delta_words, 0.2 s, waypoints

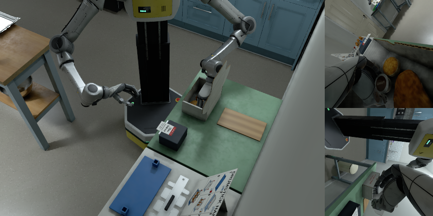R -169 1281 1067, 81 50 -30, 35 0 94, 42, tips 14 22 134, 25 80 135, 6 80 135, -11 80 131. L 235 1418 1138, 21 96 -20, 68 0 74, 53, tips 13 -14 134, 26 -84 136, 7 -83 135, -11 -78 131. Base. Camera 1449, -1 78 62, 100 1 0

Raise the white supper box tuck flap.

Rt500499500i500499500m500499500r500500500 L left 1 up 30 near 1 open 16t499507500i499491500m500491500r500485500 B500500500
